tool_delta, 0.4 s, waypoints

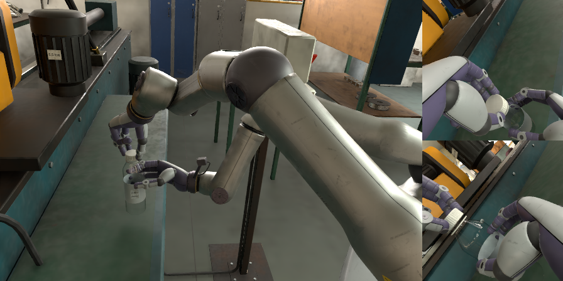R -179 522 769, -87 6 -48, -49 -1 87, 49, tips 18 19 137, 25 84 138, 6 84 138, -15 84 134. L -181 434 764, 3 100 6, 79 1 -62, 29, tips 17 -31 136, 25 -77 138, 5 -77 138, -11 -27 72. Camera 629, 3 45 89, 100 -7 0

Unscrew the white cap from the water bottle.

R492500499499498501485t501555477i497467490m500483495r501492499 L501499500504498432486t502478493i499512497m500511496r500499498
